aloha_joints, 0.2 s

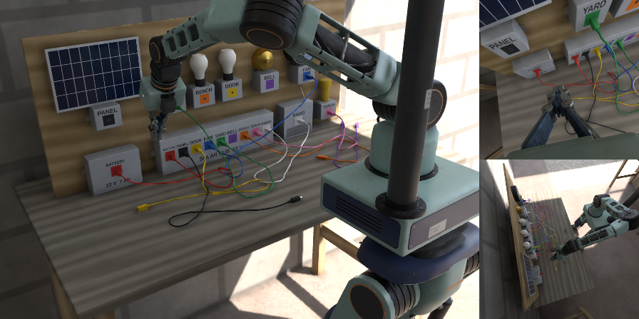R joints -85 56 -70 98 53 40 7, 557 320 200, 49 -3 -87, -9 -100 -1, 0. Torso joints 406. Base. Camera -566 803 684, 75 -50 -43, -56 -83 -3
[-1.486, 0.970, -1.215, 1.710, 0.929, 0.692, 0.126, 0.00, 0.406, 0.000, 0.000, 0.000]

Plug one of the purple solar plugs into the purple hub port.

[-1.471, 0.906, -1.255, 1.796, 0.912, 0.682, 0.069, 0.00, 0.405, 0.000, 0.000, -0.001]
